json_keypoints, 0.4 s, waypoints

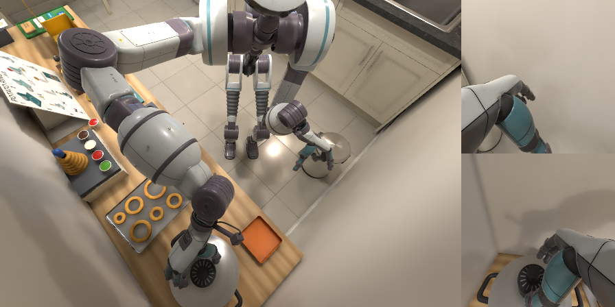R 906 -230 1053, 37 20 -91, 48 -88 1, 78, tips 21 9 153, 30 108 154, 6 107 154. L 551 212 911, 57 0 -82, 0 -100 0, 85, tips 21 14 152, 22 -129 153, 8 -55 93. Base. Camera 872 -159 1736, -43 3 -90, 3 100 2
{"right": {"points": [860.9, -254.2, 1161.6, 882.1, -187.3, 1052.7, 929.5, -273.0, 1053.3], "thumb": [21.4, 9.2, 153.0], "index": [29.7, 108.0, 154.4], "middle": [5.9, 107.1, 154.5]}, "left": {"points": [483.6, 212.3, 1010.1, 551.5, 159.6, 911.1, 551.4, 265.1, 911.2], "thumb": [21.4, 13.9, 151.8], "index": [21.8, -129.4, 152.6], "middle": [8.5, -54.6, 93.1]}, "base": [0.0, 0.0, 0.000]}

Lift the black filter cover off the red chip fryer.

{"right": {"points": [868.8, -248.6, 1136.5, 893.8, -187.5, 1027.9, 934.4, -261.0, 1028.4], "thumb": [21.4, 14.0, 153.5], "index": [29.6, 99.3, 154.4], "middle": [6.0, 99.0, 154.5]}, "left": {"points": [483.9, 211.8, 1010.2, 551.8, 159.1, 911.3, 551.8, 264.5, 911.3], "thumb": [21.3, 13.5, 151.9], "index": [21.7, -129.5, 152.5], "middle": [8.0, -54.3, 93.1]}, "base": [0.1, 0.1, 0.000]}
